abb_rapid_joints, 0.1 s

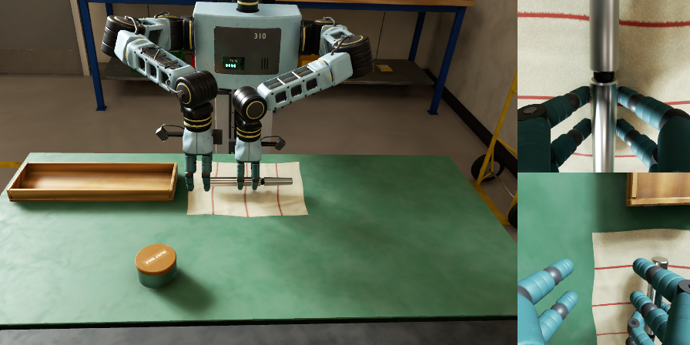R joints 106 21 -109 70 109 -83 -135, 566 -118 102, 0 0 -100, -100 1 0, 55, tips 19 -36 131, 19 35 131, -19 35 131, -19 -35 131. L joints 100 11 -108 83 -78 75 69, 479 -3 29, -1 0 -100, 100 0 -1, 18, tips 19 17 130, 19 -17 131, -19 -17 131, -19 17 131. Torso joints 656. Base. Camera 1448 -42 706, -83 6 -56, 4 100 4
T_ROB_R: MoveAbsJ [106.4,21.3,-109.3,69.6,108.9,-83.4,-134.9], vmax, fine, tool0;
T_ROB_R: g_MoveTo 54.7;
T_ROB_R: Set_thumb [18.6,-35.8,130.7];
T_ROB_R: Set_index [18.6,35.1,131.0];
T_ROB_R: Set_middle [-18.6,35.1,131.0];
T_ROB_R: Set_ring [-18.6,-35.1,131.0];
T_ROB_L: MoveAbsJ [100.0,11.1,-108.3,82.8,-77.8,75.3,68.8], vmax, fine, tool0;
T_ROB_L: g_MoveTo 18.1;
T_ROB_L: Set_thumb [18.7,17.1,130.2];
T_ROB_L: Set_index [18.6,-17.2,130.6];
T_ROB_L: Set_middle [-18.6,-17.0,130.7];
T_ROB_L: Set_ring [-18.6,17.4,130.6];
Set_torso [655.9];
Set_base [0.0,0.0,0.0];

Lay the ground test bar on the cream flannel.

T_ROB_R: MoveAbsJ [106.4,21.4,-109.3,69.8,108.9,-83.4,-134.9], vmax, fine, tool0;
T_ROB_R: g_MoveTo 54.8;
T_ROB_R: Set_thumb [18.6,-35.9,130.7];
T_ROB_R: Set_index [18.6,35.5,131.1];
T_ROB_R: Set_middle [-18.6,35.5,131.1];
T_ROB_R: Set_ring [-18.6,-35.5,131.1];
T_ROB_L: MoveAbsJ [98.9,11.0,-109.1,82.9,-79.0,73.9,68.6], vmax, fine, tool0;
T_ROB_L: g_MoveTo 3.3;
T_ROB_L: Set_thumb [18.6,-13.9,112.3];
T_ROB_L: Set_index [18.6,26.0,99.1];
T_ROB_L: Set_middle [-18.6,26.5,98.5];
T_ROB_L: Set_ring [-18.6,-26.7,98.4];
Set_base [0.0,0.1,0.0];
